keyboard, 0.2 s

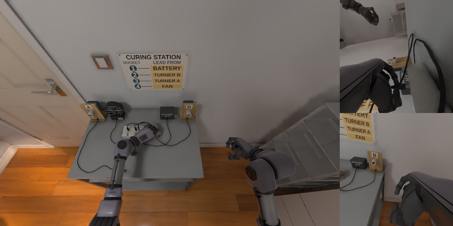R 278 625 222, -41 91 3, 27 9 96, 11, tips 15 28 108, 23 65 110, 5 43 74, -11 40 66, -27 37 60. L -114 729 416, 12 37 92, -95 31 0, 1, tips 15 -34 108, 22 -55 110, 5 -45 63, -12 -44 55, -28 -40 50. Base. Head 0 54. Camera 1603, 0 81 58, 100 0 0

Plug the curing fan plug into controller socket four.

R> x1 L> a1 f3 s1 l1 x1
